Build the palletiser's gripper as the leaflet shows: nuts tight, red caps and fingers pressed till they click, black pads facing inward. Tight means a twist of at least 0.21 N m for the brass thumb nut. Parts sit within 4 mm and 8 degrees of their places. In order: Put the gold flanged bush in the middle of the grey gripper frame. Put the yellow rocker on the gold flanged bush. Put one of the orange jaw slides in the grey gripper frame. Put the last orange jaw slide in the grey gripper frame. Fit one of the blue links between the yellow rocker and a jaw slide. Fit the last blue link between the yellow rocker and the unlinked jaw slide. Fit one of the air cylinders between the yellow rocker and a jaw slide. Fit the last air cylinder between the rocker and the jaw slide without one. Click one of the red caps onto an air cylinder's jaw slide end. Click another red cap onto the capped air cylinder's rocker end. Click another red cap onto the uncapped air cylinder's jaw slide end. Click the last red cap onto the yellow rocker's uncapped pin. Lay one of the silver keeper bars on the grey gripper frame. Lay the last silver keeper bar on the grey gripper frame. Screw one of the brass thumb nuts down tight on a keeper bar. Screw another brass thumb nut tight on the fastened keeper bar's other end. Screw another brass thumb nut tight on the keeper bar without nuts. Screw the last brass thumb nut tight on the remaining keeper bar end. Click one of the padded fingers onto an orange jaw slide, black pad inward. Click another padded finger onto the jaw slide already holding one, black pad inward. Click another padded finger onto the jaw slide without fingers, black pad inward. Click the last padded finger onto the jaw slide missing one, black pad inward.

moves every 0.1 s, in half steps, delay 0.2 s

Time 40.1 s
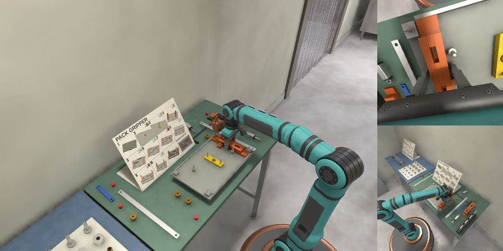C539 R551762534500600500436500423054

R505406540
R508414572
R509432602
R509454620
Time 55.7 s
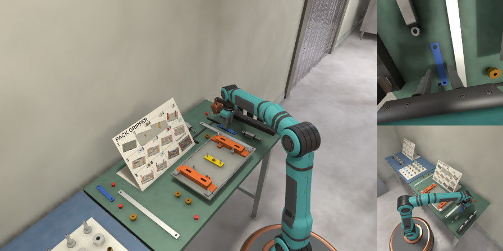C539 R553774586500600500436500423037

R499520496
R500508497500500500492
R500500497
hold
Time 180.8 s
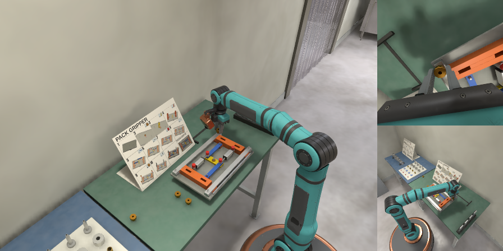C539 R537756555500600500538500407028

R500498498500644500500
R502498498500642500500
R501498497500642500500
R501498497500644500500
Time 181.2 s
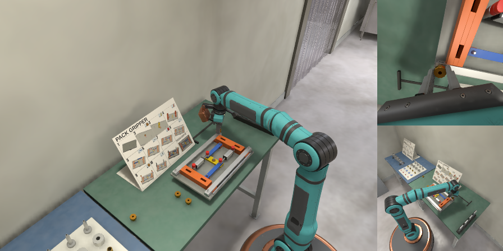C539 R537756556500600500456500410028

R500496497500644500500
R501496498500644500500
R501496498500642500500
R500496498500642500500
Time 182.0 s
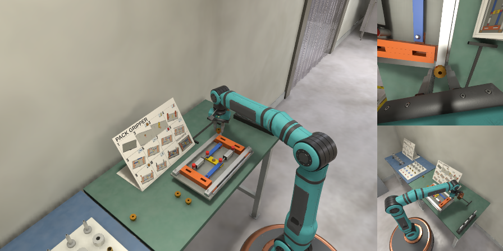C539 R537756556500600500414500552028

R500496497500642500500
R499496497500642500500
R501496498500642500500
R500496498500644500500
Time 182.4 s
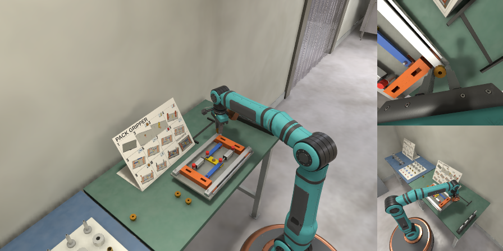C539 R537756556500600500481500598028

R500496498500636500500
R499496498500598500500
hold
R500496497500518500500
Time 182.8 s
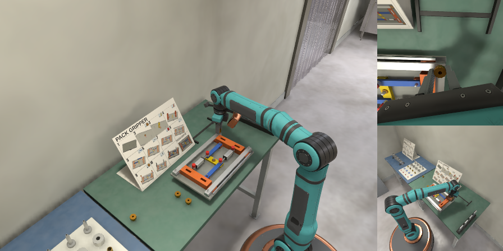C539 R537756555500600500558500582028

hold
hold
hold
R500496497500454500510
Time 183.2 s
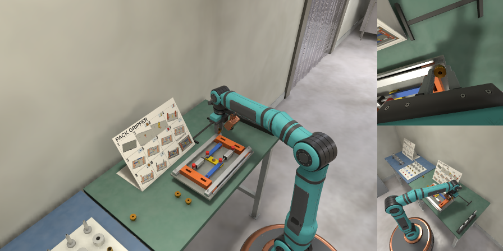C539 R537756555500600500569500573028

R500496497500408500500
R502496499500370500500
R500498500500360500500
R500498500500358500500
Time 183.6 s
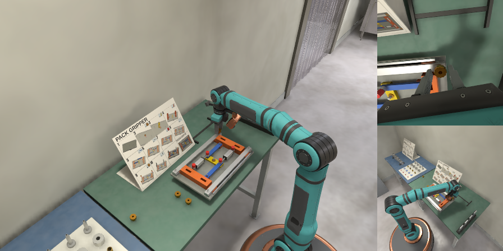C539 R537756555500600500535500594038

R500498498500358500500
R500498496502356500500
R501498496502356501500
R502498496502356501500
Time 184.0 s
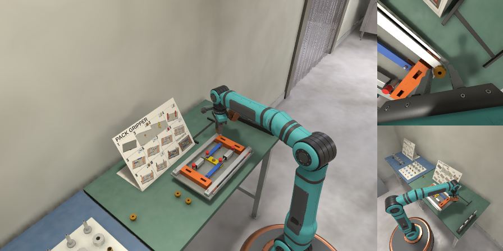C539 R537756556500600499454501589038

R501498498500358500500
R502498499500358500500
R501498497500358500500
R501498498501356502500
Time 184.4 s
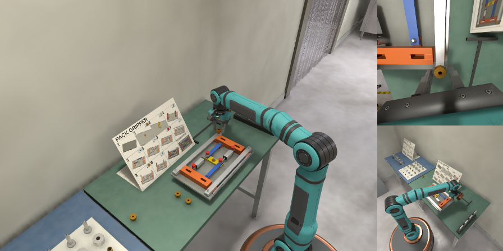C539 R537756556500600500403500526038

R500498498500356502500
R500498498500358502500
R501498498500358500500
R501498498500358500500
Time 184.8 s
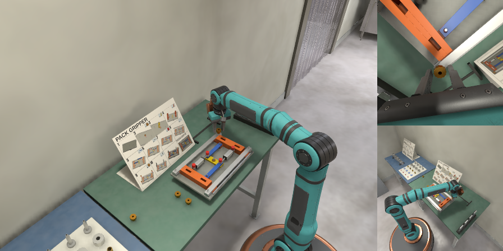C539 R537756555500600500416500446038

R501496499500356500500
R502498499500356500500
R501498497500358500500
R502498498500358500500
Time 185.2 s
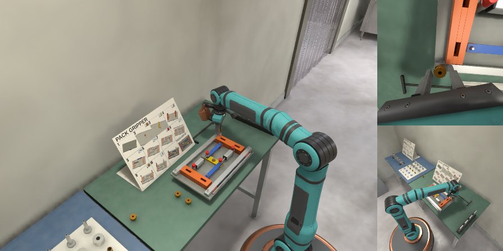C539 R537756556500600500484500401038

R500498498500358500500
R500498498500356500500
R501498498500356500500
R501496498500358500500
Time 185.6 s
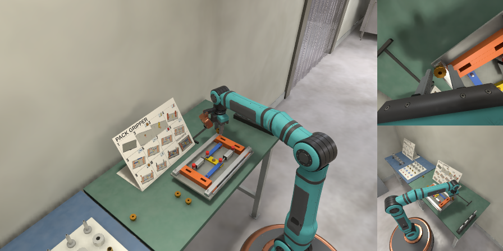C539 R537756556500600500562500421038

R500496497500358500500
R501498497500358500500
R499498498500372500484
R500498498500450498500
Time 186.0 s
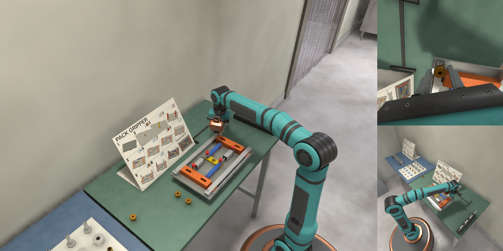C539 R537756555500600500600500493038

R500498498500538498500
R500498498500606500500
R500498498500634500494
R500498498500642500500
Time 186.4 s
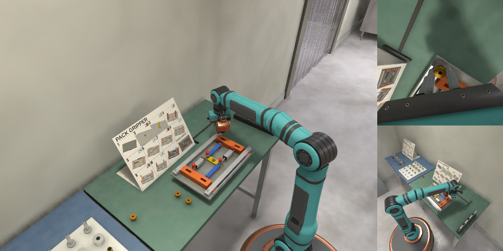C539 R537756556500600500600500495027

R500498498500644500500
R501498497500644500500
R500498497500644500500
R501498498500642500500
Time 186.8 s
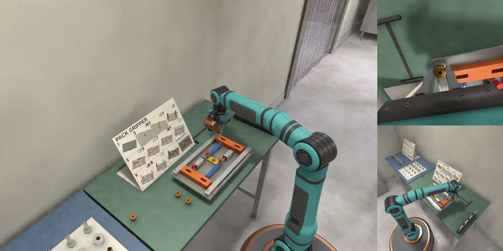C539 R537756556500600500564500423027

R501498498500642500500
R501498498500642500500
R500496498500644500500
R500496498500644500500
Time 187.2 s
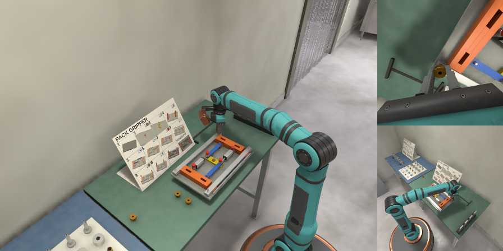C539 R537756556500600500486500401027

R499496498500644500500
R501496497500642500500
R500496497500642500500
R501496498500642500500
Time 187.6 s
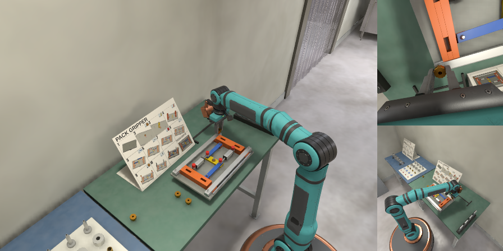C539 R537756555500600500417500444027

R501496498500644500500
R500496498500644500500
R500496498500644500500
R500496498500642500500
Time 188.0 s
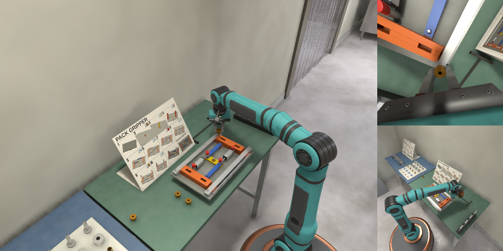C539 R537756555500600500403500523027

R501496497500642500500
R500496497500642500500
R500496497500644500500
R501496498500644500500
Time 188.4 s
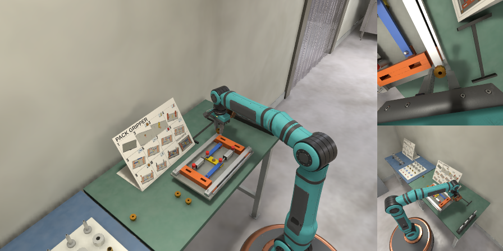C539 R537756555500600500451500587027

R501496498500644500500
R500496498500642500500
R500496498500636500500
R501496497500596500500
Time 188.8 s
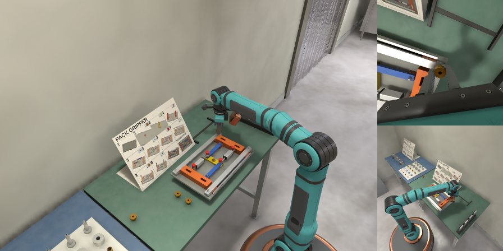C539 R537756556500600500532500595027

R501496497500552500500
hold
hold
hold
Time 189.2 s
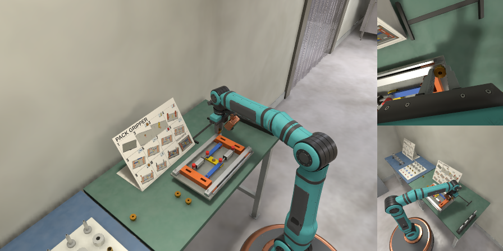C539 R537756556500600500568500573027

hold
R500496497500454500511
R500496497500408500500
R500496497500372500500
R502498499500360500500
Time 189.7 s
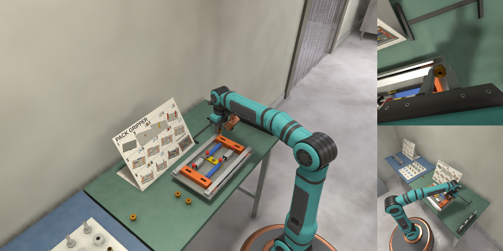C539 R537756555500600500559500581038

R502498499500358500500
R500498498500358500500
R500498498500358500500
R501498498500356500500
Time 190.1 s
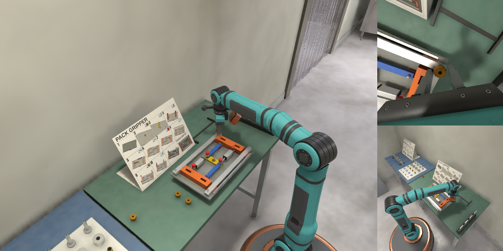C539 R537756556500600500484500599038

R501498498502356501500
R501498498502356501500
R500498497501358502500
R501498497500358500500
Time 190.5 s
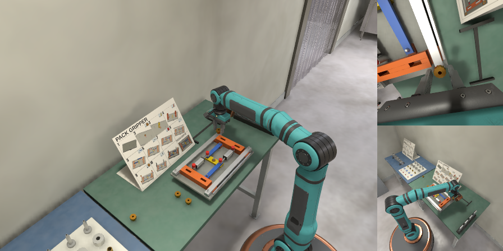C539 R537756556500600499416500554038

R501498498500358500500
R502498498500358500500
R500496498500356502500
R501496498499356502500
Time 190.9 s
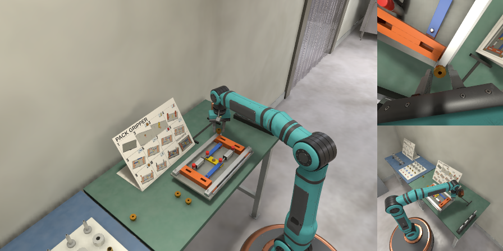C539 R537756556500600500403500474038

R501498498502356501500
R501498499501358501500
R501498497500358500500
R501498497500358500500
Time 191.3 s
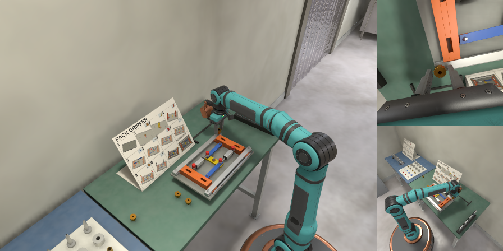C539 R537756556500600500454500411038

R500498498500358500500
R500498498500358500500
R500498498500356500500
R501498498500356500500
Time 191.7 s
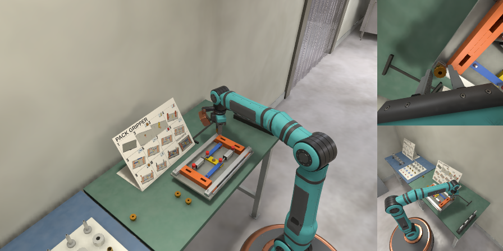C539 R537756556500600500535500406038

R501498498500356500500
R500498497500358500500
R501498497500358500500
R501498498500372500484
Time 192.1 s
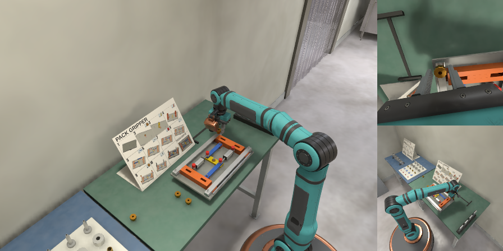C539 R537756556500600500593500463038

R502496498500450498500
R500496498500538498500
R500496498500606500500
R500498498500634500500
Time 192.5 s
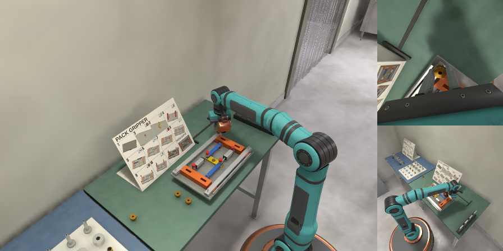C539 R537756555500600500598500518028

R500498498500642500494
R500496498500644500500
R501496497500644500500
R500496497500644500500
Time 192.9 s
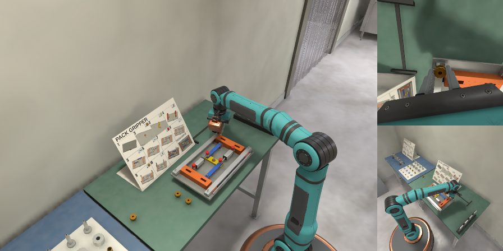C539 R537756555500600500585500447027

R501496498500644500500
R501496498500642500500
R501496498500642500500
R500496498500642500500
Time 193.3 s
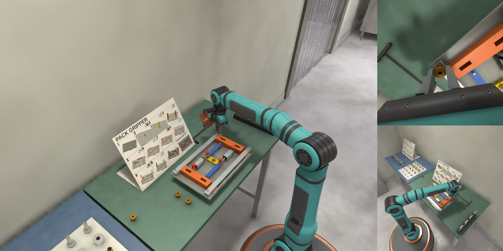C539 R537756555500600500517500401027

R500496498500644500500
R501496497500644500500
R501496497500644500500
R500496497500642500500
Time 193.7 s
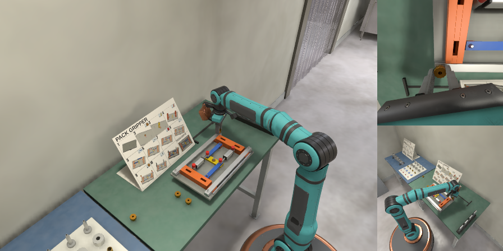C539 R537756556500600500439500421027

R501496498500642500500
R501496498500642500500
R500496498500644500500
R500496498500644500500
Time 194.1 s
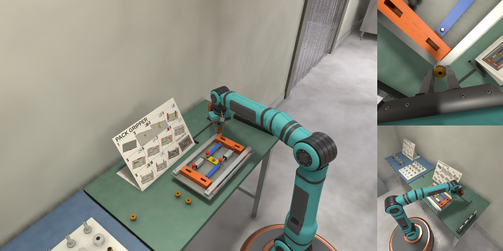C539 R537756556500600500400500492027

R500496498500644500500
R501496497500642500500
R500496497500642500500
R500496497500642500500
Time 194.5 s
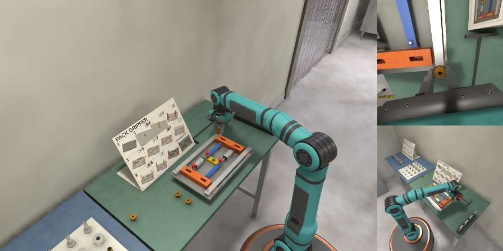C539 R537756556500600500427500569027

R501496498500644500500
R501496498500644500500
R500496498500644500500
R500496498500636500500
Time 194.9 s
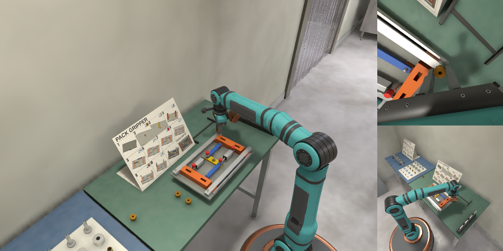C539 R537756555500600500502500600027

R499496498500596500500
R501494497500552500500
hold
hold
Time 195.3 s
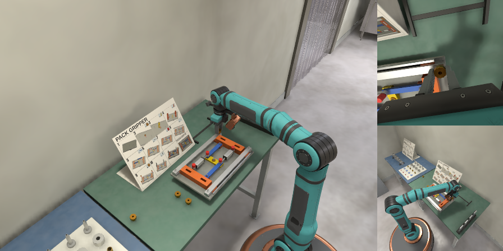C539 R537756555500600500566500575027

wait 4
R500492497
hold
hold
R500492497500454500511
R500492497500408500500
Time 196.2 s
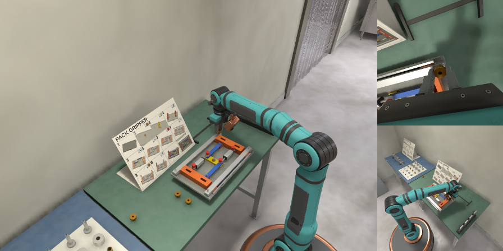C539 R537756555500600500569500573027

R500492497500370500500
R502498499500360500500
R502500499500358500500
R502498498500358500500
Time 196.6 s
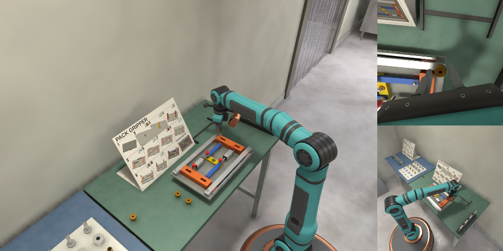C539 R537756555500600500515500599038

R500498498500356500500
R501498498500356500500
R501498498500356500500
R500498497502358501500
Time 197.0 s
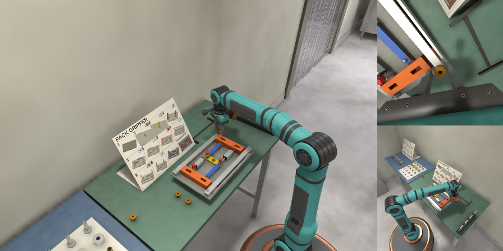C539 R537756556500600499436500577038

R500498497501358502500
R501498497501358502500
R501498498500358500500
R502498498500356500500
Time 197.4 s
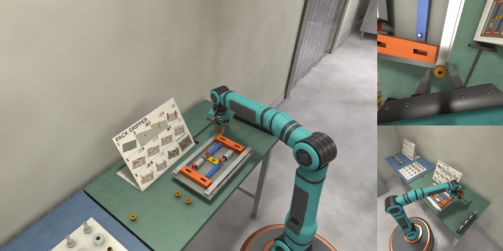C539 R537756555500600500400500505038

R500498498500356500500
R501498498500356500500
R501498498500358500500
R501498499500358500500
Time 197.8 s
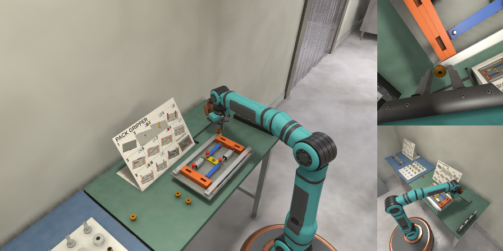C539 R537756555500600500429500429038

R501498497498358501500
R501498497499358503500
R502498498500358502500
R502498498500356500500
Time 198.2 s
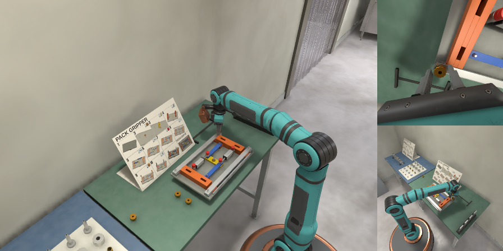C539 R537756555500600500504500400038

R500498498500356500500
R499498497500356500500
R500498497500358500500
R502496499500358500500
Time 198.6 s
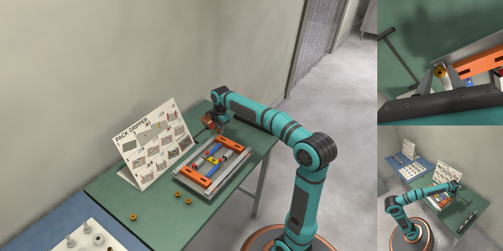C539 R537756555500600500577500436038

R502496499500358500500
R500498500500372500484
R500498498500448500500
R500498498500538498500
